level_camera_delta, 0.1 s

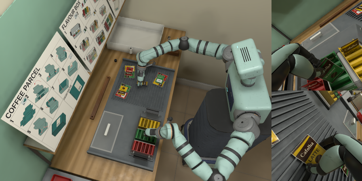R 71 1317 878, 4 99 14, -25 14 -96, 29, tips 13 20 104, 17 61 105, 4 61 105. L 110 1215 457, 3 99 16, 100 -1 -9, 0, tips 13 -32 104, 17 -44 106, 3 -43 105. Base. Camera 1343, 2 85 52, 100 -2 0

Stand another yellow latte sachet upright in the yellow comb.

R499500497502500500494t500504499i500497500m500498500 L500501500500500500500t499493498i500506498m500502499 B500500500
